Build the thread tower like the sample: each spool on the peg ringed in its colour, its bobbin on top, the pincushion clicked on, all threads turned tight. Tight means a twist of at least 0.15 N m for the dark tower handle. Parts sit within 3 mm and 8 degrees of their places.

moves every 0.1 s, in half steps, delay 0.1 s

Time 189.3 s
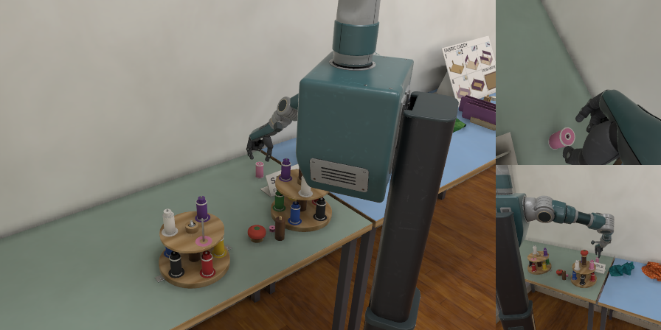C529 R509697618500600500404500528026t515518625i515576626m507543574r490540566l478539560e580600567

R501536496
R501524496
R502510498
hold
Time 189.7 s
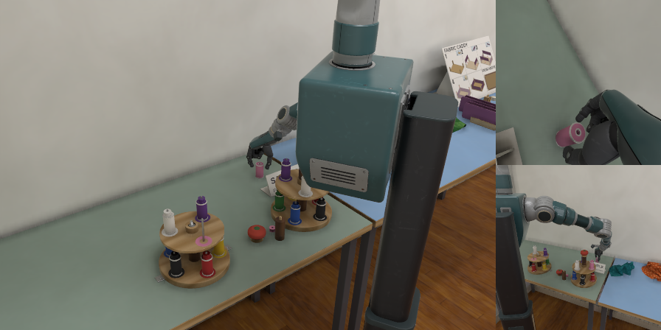C529 R509705618500600500404500528026t515518625i515576626m507543574r490540566l478539560e577607565

hold
R499496496
Rt500503500i500496500
Rt500506500i500493500
hold
Rt500505500i500493500
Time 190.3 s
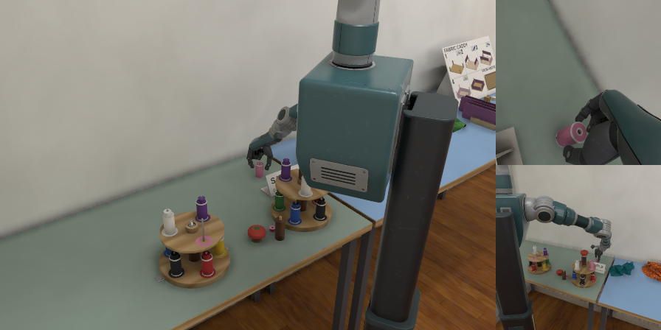C529 R509705618500600500404500528022t515520625i515572626m507543574r490540566l478539560e577607565

Rt500505500i500493500
Rt500505500i500493500
Rt500502499i500496499
Rt500507498i501492497m500500499r500500499l501500499
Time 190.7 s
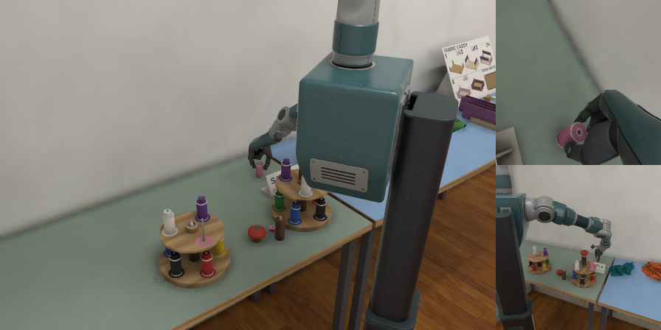C529 R509705618500600500404500528015t515525625i515566626m507543574r490540566l478539560e577607565

Rt501512497i502488496m500500497r500500497l501500497
Rt501515496i502487496
R501494496m500500497r500500497
R499480492m500500497r500500497l501500497
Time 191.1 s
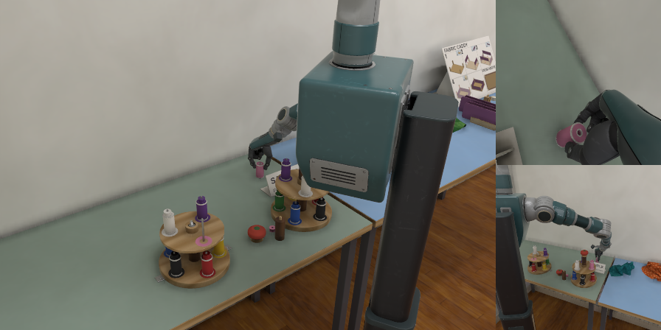C529 R509705618500600500404500528014t515525624i516565625m507543572r490540563l479539557e577607565

R492466485500498500500m500500497
R476452461500492500500m500500497r500500497
R460446437500486500500t502513497m500500497r500501497l500500498
R452444420500484500500
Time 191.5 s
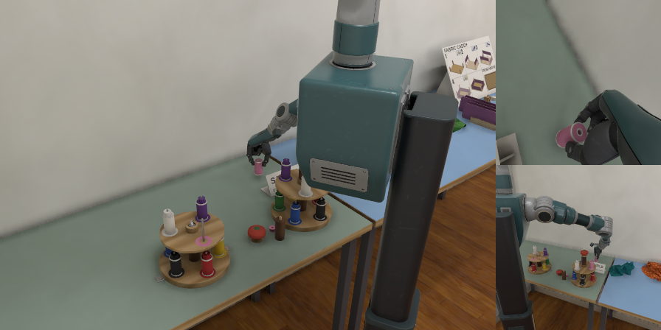C529 R507700615500600500403500526013t515526624i516565625m507543568r490540560l479539555e579602566

R451446414500482500500m500500497r500501497l500501498
R450446410498482500500
R452446408498482500500
R454448406500480500500m500501498r500501499l500501499
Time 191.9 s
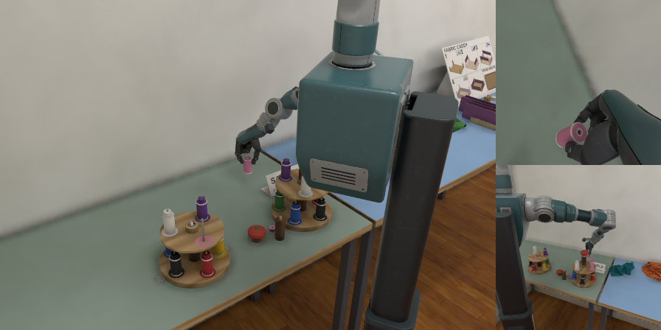C529 R497689598500600500401500514014t515526624i516565625m507544565r490541557l479540552e582593568

R456450405500480500500e497482505
R457450403498480500500
R459450403498480500500r499501499l500501499
R465454400500480500500
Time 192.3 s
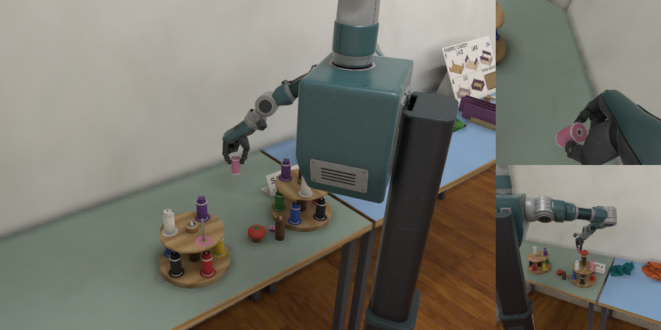C529 R487678579500600500400500500014t515526624i516565625m507544563r490542556l478541551e581589569

R467454398500480500500
R467452398500480500500
R469452397498480500500
R473454397498480500500
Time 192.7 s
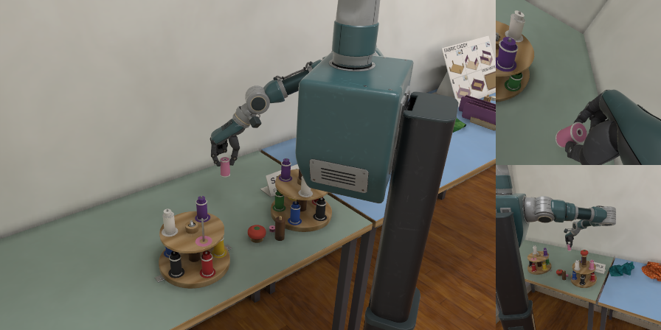C529 R480669559500600500401500486014t515526624i516565625m507545563r490542556l478542551e579589570

R477454398500480500500
R479454396500480500500
R481454396500480500500e462510504
R482456395500480500500e454510503
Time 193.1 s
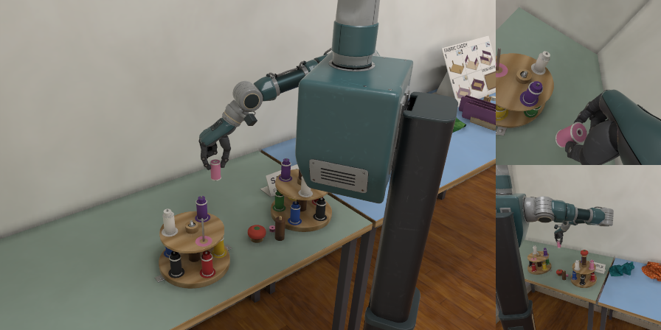C529 R474659539500600500404500471014t515526624i516565625m507545563r490542556l478542551e573592570

R486462393500480500500
R490474388498480498500
R491484386498480500500
R493492386500478500500
